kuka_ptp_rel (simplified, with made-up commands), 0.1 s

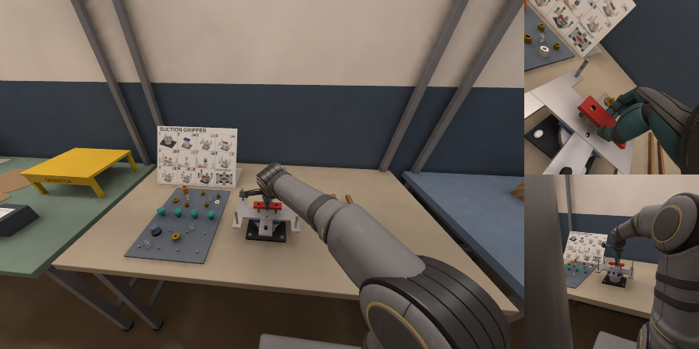R joints 4 4 35 100 -27 46 43, 477 196 125, 0 1 -100, 100 3 0, 23, tips 13 22 104, 17 57 105, 4 57 105. Torso joints 400. Base. Camera 27 168 563, 82 9 -57, 11 -99 0

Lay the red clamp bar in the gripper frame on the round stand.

PTP_REL {A1 -0.07, A2 -0.02, A3 -0.06, A4 0.57, A5 -0.34, A6 -0.73, A7 0.62}
GRIP(7.7)
